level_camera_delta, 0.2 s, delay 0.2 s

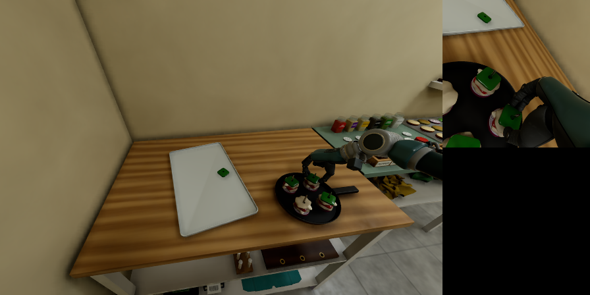R 338 452 416, 0 100 -1, -65 1 76, 34, tips 15 23 124, 24 71 125, 6 71 125, -10 41 58, -22 41 52. Base. Head -14 37. Camera 1373, 0 61 79, 100 0 0

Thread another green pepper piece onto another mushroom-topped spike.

R499489500500500500497t500500500r500501499l501499501 B500500500
